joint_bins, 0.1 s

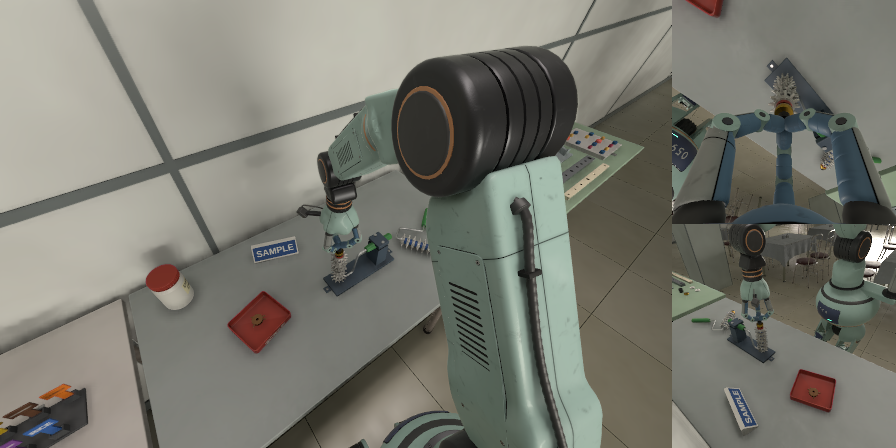R joints -2 25 103 0 46 60, 476 15 182, -1 0 -100, 53 -85 -1, 0, tips 0 -7 133, 7 4 133, -6 4 134. Torso joints 291. Base. Camera 47 182 755, 65 -24 -73, -35 -94 0

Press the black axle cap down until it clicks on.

128 129 128 128 127 128 0 128 128 128 128 128 128 128 128 128 128 128 128 128
